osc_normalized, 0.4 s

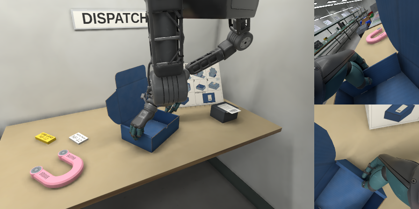R 272 -138 81, 2 78 -62, 13 -62 -77, 8, tips 15 35 124, 24 58 125, 6 58 125, -10 41 66. L 264 120 56, 10 10 -99, 5 -99 -9, 8, tips 15 -30 124, 22 -53 123, 8 -52 124, -11 -46 60. Base. Camera -262 647 577, 55 -72 -43, -79 -61 0

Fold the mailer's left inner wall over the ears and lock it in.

[0.000, 0.000, 0.000, 0.000, 0.000, 0.000, 1.00, 0.000, 0.000, 0.000, 0.000, 0.000, 0.000, 0.000, 0.000, 0.000, 0.000, 0.000, 0.000, 0.002, 0.006, -0.029, 0.293, 0.008, 0.032, 1.00, 0.002, 0.019, 0.015, 0.005, -0.009, 0.007, 0.000, 0.000, 0.000, 0.000, 0.000, 0.000, 0.000, 0.000, 0.000]
